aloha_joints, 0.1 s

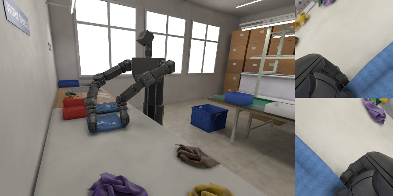R joints 62 34 -93 63 93 -34 -29, 583 -170 29, -6 -8 -100, 62 78 -10, 2, tips 15 35 102, 17 50 105, 4 49 105, -11 45 103, -23 46 92. L joints 77 -10 -129 80 64 -81 155, 425 -35 29, -4 -6 -100, -62 -78 7, 4, tips 14 -33 103, 17 -49 106, 4 -49 105, -11 -45 102, -23 -45 92. Torso joints 823. Base. Camera 1290 575 514, -88 -41 -24, -43 90 3
[1.342, -0.168, -2.257, 1.391, 1.124, -1.414, 2.713, 0.05, 0.014, -0.033, 0.103, 0.017, -0.049, 0.106, 0.004, -0.049, 0.105, -0.011, -0.045, 0.102, -0.023, -0.045, 0.092, 1.084, 0.586, -1.627, 1.100, 1.622, -0.594, -0.514, 0.03, 0.015, 0.035, 0.102, 0.017, 0.050, 0.105, 0.004, 0.049, 0.105, -0.011, 0.045, 0.103, -0.023, 0.046, 0.092, 0.823, 0.000, 0.000, 0.000]

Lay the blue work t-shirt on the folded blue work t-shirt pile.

[1.398, -0.156, -2.254, 1.458, 1.137, -1.422, 2.702, 0.00, 0.014, -0.049, 0.096, 0.017, -0.038, 0.101, 0.004, -0.043, 0.102, -0.011, -0.044, 0.102, -0.023, -0.046, 0.092, 1.124, 0.646, -1.656, 1.205, 1.558, -0.589, -0.377, 0.00, 0.015, 0.049, 0.096, 0.017, 0.038, 0.101, 0.004, 0.044, 0.103, -0.010, 0.044, 0.102, -0.023, 0.046, 0.092, 0.823, 0.000, 0.000, 0.000]
